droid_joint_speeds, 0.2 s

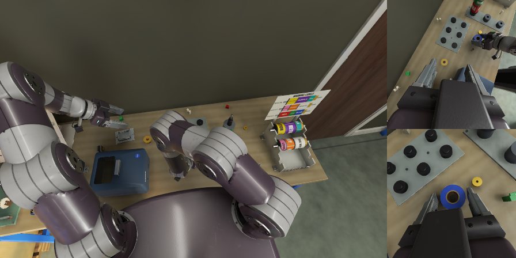R joints -42 64 35 90 64 -45 11, 402 -73 35, 57 -34 -75, -50 -86 1, 71. L joints 21 42 9 95 -126 -53 42, 500 208 277, 17 -63 -76, -97 -26 0, 69. Torso joints 893. Base. Camera 12 -9 905, 52 -9 -85, -16 -99 0

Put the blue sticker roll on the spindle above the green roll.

[0.00, 0.01, -0.01, 0.00, 0.02, 0.00, -0.02, 0.47, 0.00, 0.00, 0.00, 0.00, 0.00, 0.00, 0.00, 0.27, 0.000, 0.000, 0.000, 0.00]
